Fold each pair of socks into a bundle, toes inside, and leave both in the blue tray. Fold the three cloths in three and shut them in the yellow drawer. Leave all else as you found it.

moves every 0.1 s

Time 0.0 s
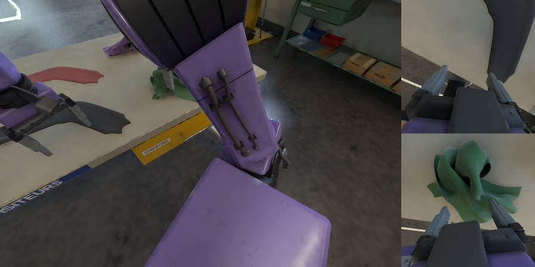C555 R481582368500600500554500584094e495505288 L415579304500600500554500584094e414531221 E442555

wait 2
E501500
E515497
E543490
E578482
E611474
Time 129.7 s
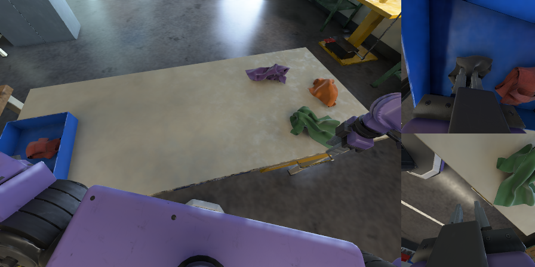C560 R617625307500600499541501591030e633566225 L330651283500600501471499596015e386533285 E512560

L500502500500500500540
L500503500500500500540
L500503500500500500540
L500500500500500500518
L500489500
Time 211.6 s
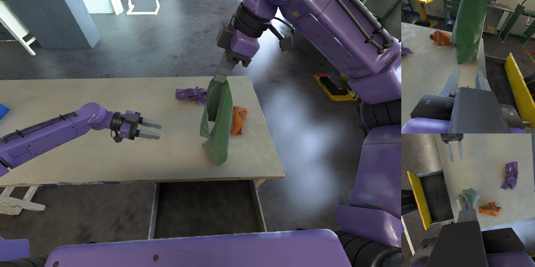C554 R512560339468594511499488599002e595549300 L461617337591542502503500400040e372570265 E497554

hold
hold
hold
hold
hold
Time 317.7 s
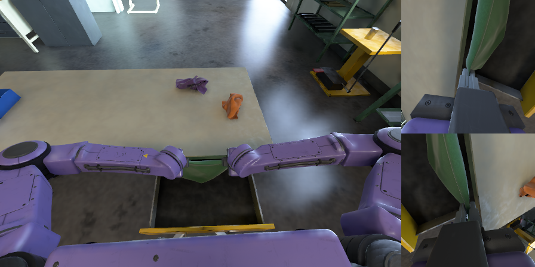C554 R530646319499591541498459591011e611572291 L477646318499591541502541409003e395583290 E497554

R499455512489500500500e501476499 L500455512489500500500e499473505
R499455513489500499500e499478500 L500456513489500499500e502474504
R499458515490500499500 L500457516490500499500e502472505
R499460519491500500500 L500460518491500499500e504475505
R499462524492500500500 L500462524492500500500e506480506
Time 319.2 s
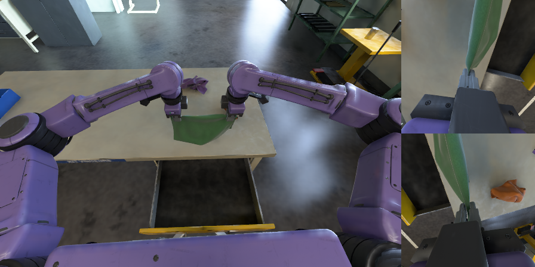C554 R529614355500598519497481598011e600560300 L476614354499598518502518402003e406569299 E497554

R499504547505500500500e481507512 L499504547505500500500e521508508
R499509544506501500500e483509511 L498508544506500500500e518511508
R500513540506501500500e484511510 L498512540507500500500
R500514532506500500500e489512507 L499514533506500500500
R500513525505500500500 L499513525505500500500
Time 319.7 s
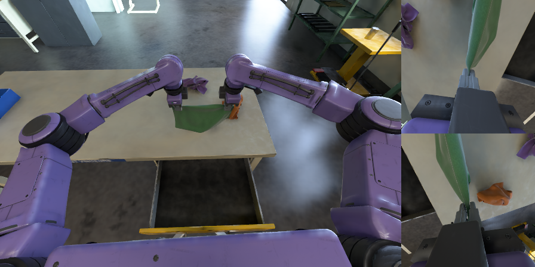C554 R529617371500597524498476597011e593563304 L476617370500597524503524403003e413573302 E497554

R500509515 L499509516
R500505508
hold
R500500501501500500500 L500501500
hold
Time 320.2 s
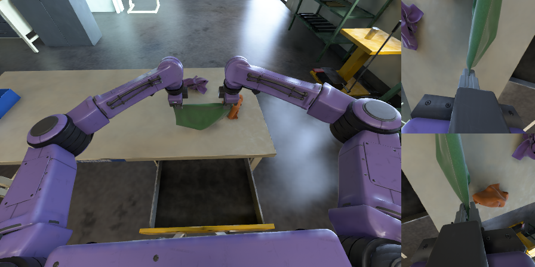C554 R529620375500596527498473596011e592565305 L476620374499596527502527404003e415574302 E497554

hold
hold
hold
hold
hold
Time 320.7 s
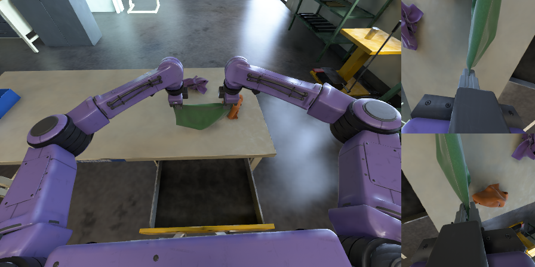C554 R529620375500596528498472596011e592565305 L476620374499596527502527404003e415574302 E497554

hold
hold
hold
hold
hold
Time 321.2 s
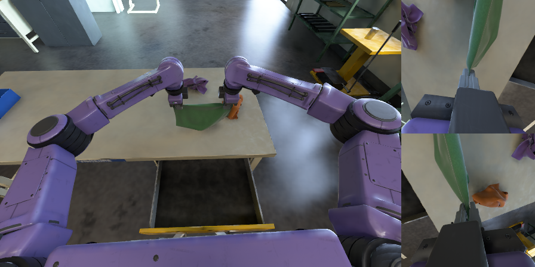C554 R529620375500596528498472596011e592565305 L476620374499596527502527404003e415574302 E497554

hold
R499500500 L500500500
R498504502502500500500 L499504502502500500500
R497509504503500500500 L498509504504500500500
R497518505506499501500 L497517505507500500500
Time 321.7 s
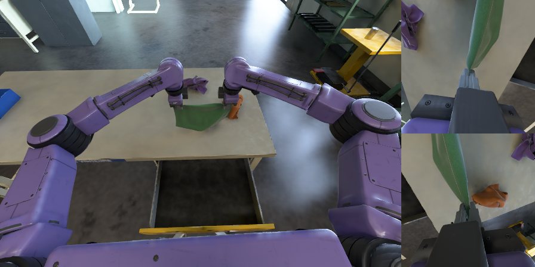C554 R528621376500596529498471596011e592565305 L476621374499596528502528404003e415575302 E497554

R497523504509499501500 L497524505510500500500
R498526500511499501500 L498525501511500501500
R499524494512500501500 L499523495512500501500e486515493
R500517485511500500500e517510491 L501517484511500500500e482513491
R500512476510500500500e519508489 L501512476510500500500e479511489
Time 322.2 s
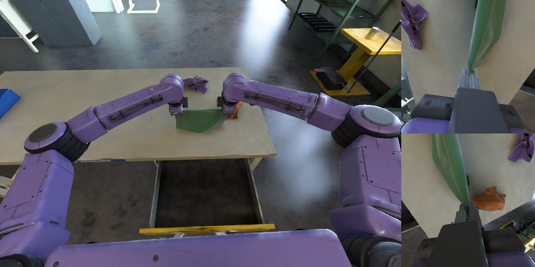C554 R527629375499591541497459591011e595569303 L475629374499591541502541409003e410579299 E497554

R501509471508500500500 L501509470508500500500
R501508469508500500500 L501509469507500500500
R501511470507500501500 L501511470507500500500
R501513471507500501500 L501514471507500500500
R501516473506500500500 L501516473507500500500e488510491
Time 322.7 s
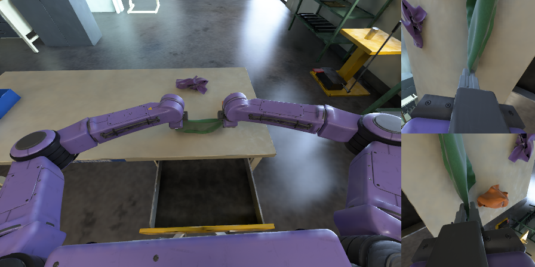C554 R528633365498586551498449586011e602571299 L475633363499586551502551414003e402582296 E497554

R500517474506500500500 L501517474507500500500e489512491
R500519475506500500500 L501518475506500500500e492513492
R500520476507500500500 L500520477507500501500
R501521477507500500500 L501521477507500501500
R501522478507500500500 L501522478507500501500
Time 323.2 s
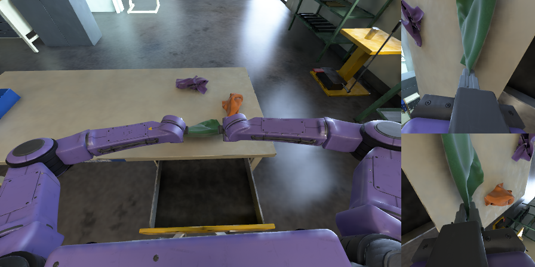C554 R528640355498582558498442582011e606574296 L476640354498581558502558419003e399586292 E497554

R501522478507500500500e505516494 L501522478507500500500
R500522477507500500500e504519494 L500522478507500500500
R500522477507500500500e504519494 L501522477507500500500
R501521478507500501500e503517494 L501522478507500500500
R501521477508500501500 L501521477508500500500
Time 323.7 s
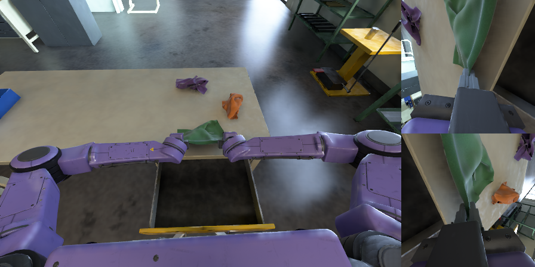C554 R528649347498576565498435576011e607581294 L476649345498576565502565424003e397591290 E497554

R501519477508500501500 L501520477508500500500
R500517477508500500500 L500517477508500500500e498517491
R500514478507500500500 L500514478507500500500e499517491
R500511481506500500500 L500510481506500500500
R500508484505500500500 L501508484505500500500
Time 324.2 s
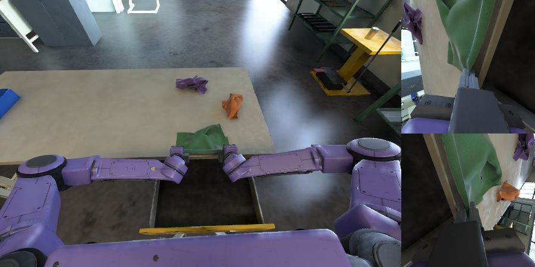C554 R529655338498569572498428569011e608586293 L476655337498569572502572431003e396597286 E497554

hold
R500502494502500500500
L500501498501500500500
hold
R500500500 L500500499
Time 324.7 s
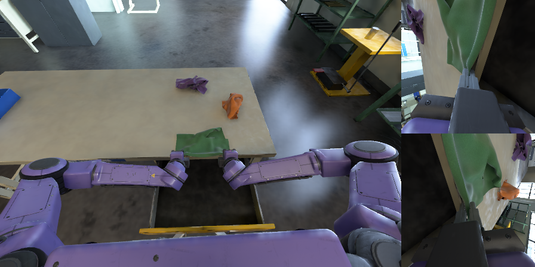C554 R528656336498567574498426567011e608588292 L476656334498567574502574433003e396599286 E497554

hold
hold
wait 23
R500500500500500500519 L500500500500500500526
hold
hold
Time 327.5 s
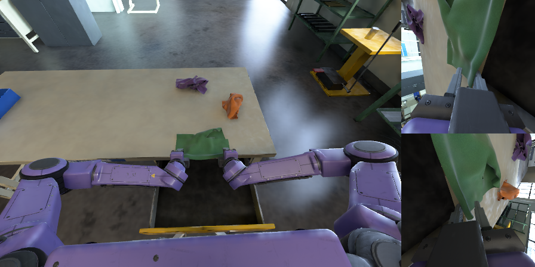C554 R528656336498567574498426567030e607588292 L476656334498567574502574433029e396599286 E497554

hold
R500499499 L500499499
R501496494502500500500 L500496494502500500500
R501491489 L500490488503500501500
R501481486497500500500 L500480485498500501500
R500473489490500499500 L500472488491500500500
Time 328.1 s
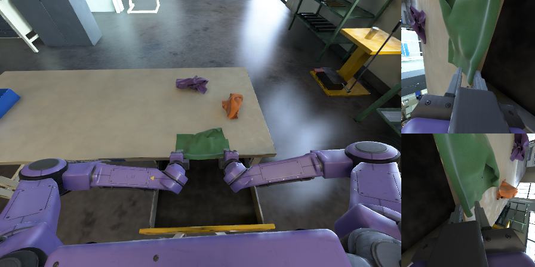C554 R529654333498566575498425566030e608588291 L476654332498566575502575434029e396599285 E497554

R499472501484500499500 L500471501484500500500
R497477513481500499500e501478505 L500477514481500500500e498480508
R495485523482500500500 L500484524482500499500e502483509
R495490526486500500500 L501490526485500499500
R496495520491500500500 L500494520
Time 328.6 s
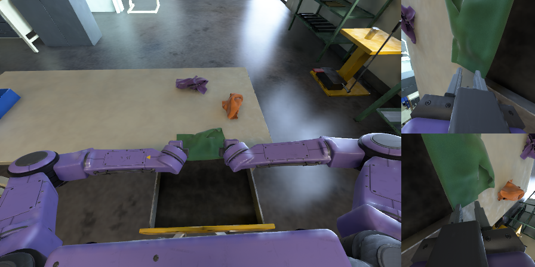C554 R528646337499580559498441580030e609580293 L476646336498580560502560420029e395592288 E497554

hold
hold
hold
hold
hold
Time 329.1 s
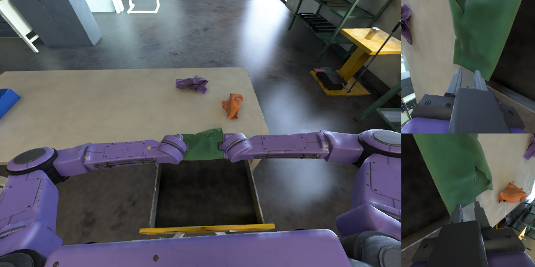C554 R527645340499583556498444583030e608579294 L476645339498582557502557418029e396591289 E497554

R499500508497500500495 L500501509497500500495
R498501517494500500500 L499501518494500500500
R496502530490500500495 L499503531490500499500e510496508
R495504540487500500500 L499505540486500499495e514496511
R495506545485500500495 L498507545484500499500e519497513
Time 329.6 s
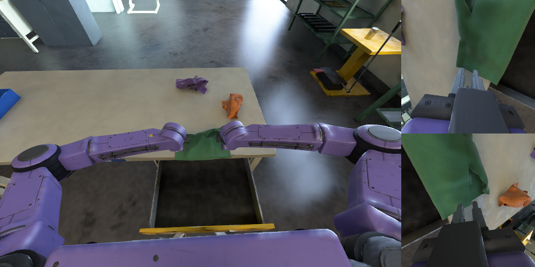C554 R526646347499587549497451587022e605578297 L476646346498587549502549413019e398590291 E497554

R495508544485500500500 L499509544484500499495e523498515
R496513540487500501495 L499514540487500499500e523501513
R497518534489500501500 L500519534489500499495e524505511
R498521526492500501497 L500521527492500499500
R499520519495500500500 L500521520495500499497
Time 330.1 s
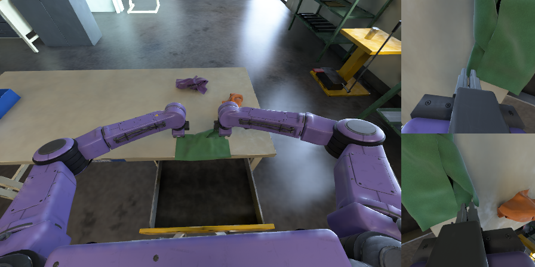C554 R525653363499595532498468595007e596579302 L476653362499595532503532405002e407591296 E497554

R499515512497500500497 L499515512497500500500
R500508506 L499508506499500500497
hold
L500501500
hold
hold
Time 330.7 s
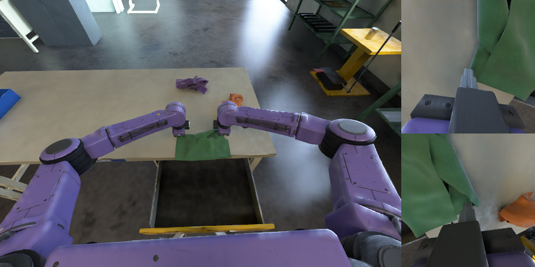C554 R525655365499595531498469595000e593581304 L476656364499595530503530405000e410592297 E497554

R500503501 L500503500
R500508501 L500508501501501500500
R500512502 L500512501
R501514502 L500514501
R500512502 L500511502
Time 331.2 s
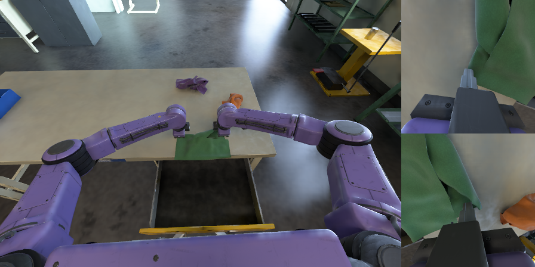C554 R525659366499595531498469595000e592582304 L476659364499595531502531405000e410593296 E497554

R500509502 L500508502
R500506501 L500505501
R500505501
L500504500
R500504501 L500503500
hold
R500504501500500500500
